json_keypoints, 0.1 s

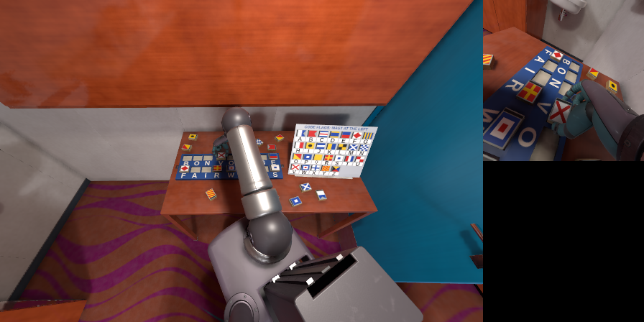R 617 -72 46, -22 12 -97, 47 88 0, 35, tips 15 12 124, 15 78 125, 6 45 63, -10 43 56, -22 42 51. Base. Camera 8 117 833, 52 -29 -81, -48 -88 0
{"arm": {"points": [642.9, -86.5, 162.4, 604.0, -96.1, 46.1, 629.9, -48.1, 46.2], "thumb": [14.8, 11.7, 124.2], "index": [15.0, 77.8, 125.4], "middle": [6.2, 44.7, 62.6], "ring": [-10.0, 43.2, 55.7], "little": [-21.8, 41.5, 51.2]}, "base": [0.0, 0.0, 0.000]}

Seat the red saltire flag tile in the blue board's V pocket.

{"arm": {"points": [643.5, -85.1, 153.6, 608.2, -88.1, 37.3, 626.9, -53.4, 37.4], "thumb": [15.2, 22.6, 123.2], "index": [15.4, 65.6, 123.3], "middle": [6.2, 44.8, 62.6], "ring": [-9.7, 42.7, 55.9], "little": [-21.4, 41.5, 51.2]}}
